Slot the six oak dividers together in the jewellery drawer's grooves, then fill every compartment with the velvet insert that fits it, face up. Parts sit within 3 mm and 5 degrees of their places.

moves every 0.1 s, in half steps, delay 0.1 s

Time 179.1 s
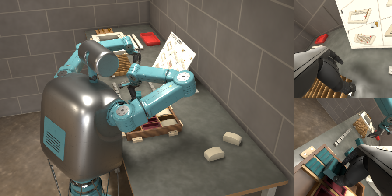C532 R482726602515599491473512596021t515520624i515569626m507544563e542669543 L482731726500600500462500408045t515495624i515412625m506457574e406683671

B481486498
B469476498
B461470497
Rt500512498m500501500 L501498497 B458468497
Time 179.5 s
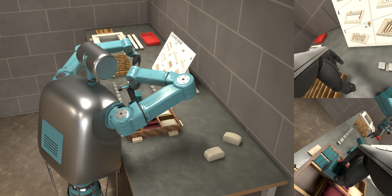C532 R481726593514599491474513596021t515520624i515569626m507544563e541669533 L481731717500600500462500408045t515495624i515412625m506457574e405683662

B462471497
B470477498
B482486498
hold
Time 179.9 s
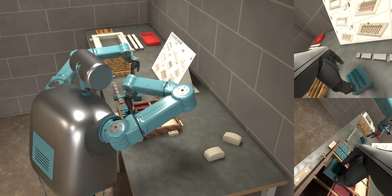C532 R478725571514599491475512596022t515520624i515569626m507545562e538669511 L480730695500600500461500408045t515495624i515412625m506457574e403683642

R500502504
hold
hold
hold
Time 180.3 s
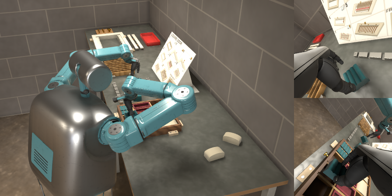C532 R478726570514599491475513596022t515520624i515569626m507545562e538669509 L480731694500600500461500408045t515495624i515412625m506457574e403683640

hold
hold
hold
R502510499 L497512499
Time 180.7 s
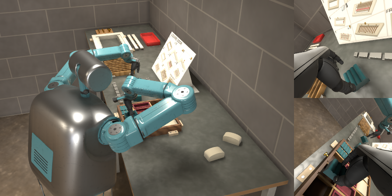C532 R478726570514599491475512596022t515520624i515569626m507545562e538669509 L480731693500600500461500408045t515495624i515412625m506457574e403683640

R503520498498502501500 L496526498500502500500
R503526501 L496536498
R501526502 L499536498
R500518500 L500532500
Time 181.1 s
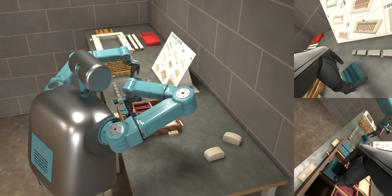C532 R479729570514599490476513596022t515520624i515569626m507545562e538671510 L479735693500600500460500408045t515495624i515412625m506457574e402685640

R499510498501500502500 L500524500t500497500i500504500
R501506497506500510500 L500516500t500494500i500506500
R504508495511500519500 L500510500i500506500
R506510494514500520500 Lt500496500i500506500
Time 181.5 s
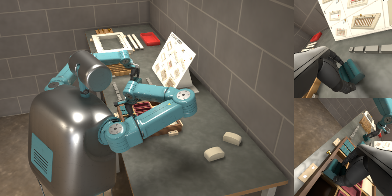C532 R478732570511599492475511596022t515520624i515569626m507545562e540674509 L479741693500600500460500408041t515492624i515415625m506457574e402688641

R504514495511500515500t500509498i501491498 Lt500496500i500505500
R503518498505500509500t500503500i500497500 Li500505500
R503522498t500499500i500501500 Lt500499500i500502500
R502516499t500499500i500501500 Lt501495500i501506500m500500499
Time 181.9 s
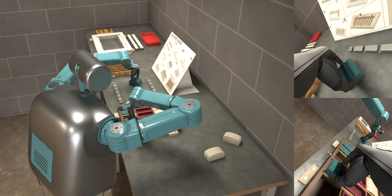C532 R479735569500600499475501597022t514520624i514569626m507545562e544681502 L479741693500600500460500408035t515489624i515420625m506457574e402688641

Rt500498500i500502500 L501498497t501491499i502509499m500500497
Rt500498500i500502500 L500488488500508500500t500490499i501510499
Rt501495500i501507500m500499502 L499474475501516502500t500488499i501511499m500500497
Rt501496500m500499505 L497458455499528503500m500500497
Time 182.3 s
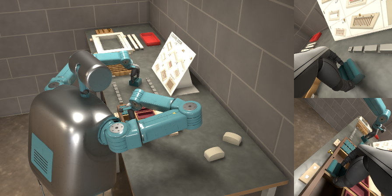C532 R479737569500600499475501597026t514518625i514572626m507545562e544683502 L479740692500600500458500409034t515488624i516421625m506457572e401687641

R500494500t501499500m500499506 L499448438499540503500m500500497
R501470502t500501500m499500506 L497450423499550503500t501489499m500500497e454474501
R504450500m499500506 L498458411499556503500
R527460491m500500505 L497474407499558503500m500500497
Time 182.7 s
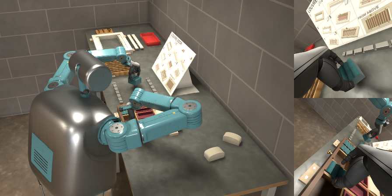C532 R479735569500600499475501597031t515515625i515578626m507544569e544681501 L479731680498600501435499424034t515488624i515421625m506457568e393683641

R556486484500498500500e513496439 L499490406500560504500
R587500478e520510410 L501500405500560504500m500500497
R606504471500496500500t500498500i500502500e516520396 L498500404499560503500
R618504464500496500500t500496500i500504500e509526391 L496500405499560503500
